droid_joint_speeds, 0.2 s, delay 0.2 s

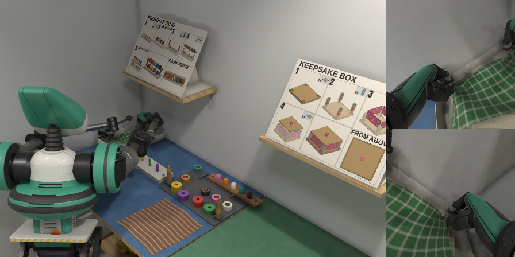R joints 96 17 -63 14 123 -40 -73, 852 -225 35, 43 21 -88, 71 52 47, 0, tips 16 42 123, 22 53 126, 4 52 125, -13 47 122, -28 49 110. L joints 103 -11 -93 48 35 -84 104, 718 -78 39, 31 1 -95, -77 -58 -25, 0, tips 15 -45 122, 23 -57 126, 3 -55 125, -13 -50 122, -28 -52 109. Torso joints 114. Base. Camera -1275 -537 1165, 88 1 -47, 1 -100 1

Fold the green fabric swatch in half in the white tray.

[-0.01, 0.01, 0.00, 0.03, -0.01, 0.01, 0.02, 1.00, -0.004, -0.043, 0.016, 0.000, 0.040, 0.011, 0.002, 0.029, 0.007, -0.005, 0.035, 0.000, -0.011, 0.033, 0.005, 0.00, 0.00, 0.00, 0.00, 0.00, 0.00, 0.00, 1.00, -0.010, 0.067, 0.040, 0.003, -0.044, 0.020, -0.001, -0.035, 0.011, 0.000, -0.030, 0.000, -0.005, -0.030, 0.005, 0.000, 0.000, 0.000, 0.00]
